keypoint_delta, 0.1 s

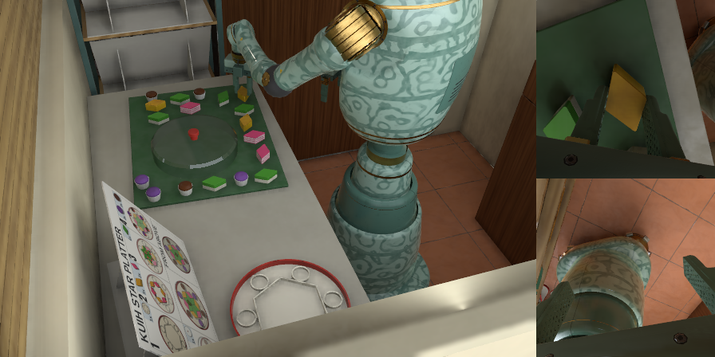R 229 1041 1610, -1 100 -1, 56 1 83, 110. L -85 998 1546, 0 100 0, 95 0 -32, 35. Base. Camera 1034, 0 67 74, 100 0 0

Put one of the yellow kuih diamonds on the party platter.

R500500500 L500493500495501502504501499 B500500500
